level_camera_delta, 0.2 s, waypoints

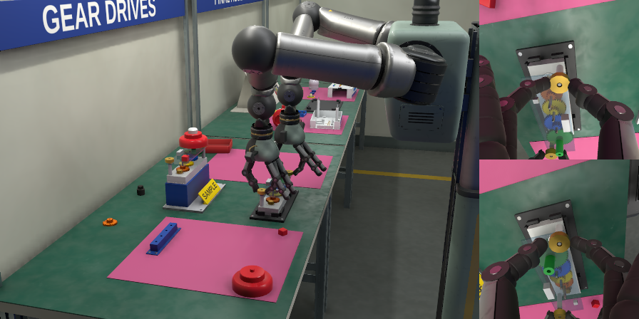R 143 559 1569, 0 100 0, 90 0 -44, 26, tips 0 -23 145, 23 102 130, 0 21 146, -23 102 129. L 56 559 1417, 1 100 0, -87 0 49, 18, tips 0 19 145, 23 -85 143, 0 -17 146, -23 -85 143. Base. Camera 642, 0 32 95, 100 1 0

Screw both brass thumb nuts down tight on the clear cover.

R500499500500506500476t500533484i500493506m500454473r500494505 L500500500500501500486t500480491i500495497m500529485r500495497 B500500500
